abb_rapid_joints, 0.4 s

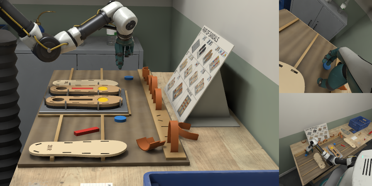R joints 37 -2 84 34 -103 -55, 551 -120 91, -1 0 -100, 36 93 0, 45, tips 15 17 125, 24 76 125, 6 77 125, -10 41 66, -21 39 60. Torso joints 444. Base. Camera -150 -1838 525, 40 87 -29, 91 -41 3
MoveAbsJ [37.0,-1.6,83.5,33.6,-102.9,-55.1], vmax, fine, tool0;
g_MoveTo 44.5;
Set_thumb [14.9,16.9,124.6];
Set_index [23.9,76.3,125.5];
Set_middle [6.1,76.6,125.2];
Set_ring [-9.9,40.6,65.7];
Set_little [-21.5,38.8,59.7];
Set_torso [444.1];
Set_base [0.0,0.0,0.0];

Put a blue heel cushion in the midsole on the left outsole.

MoveAbsJ [47.8,-5.9,60.6,28.9,-90.8,-60.0], vmax, fine, tool0;
g_MoveTo 44.9;
Set_thumb [14.8,17.0,124.6];
Set_little [-21.3,38.7,59.8];
Set_base [0.0,0.1,0.0];
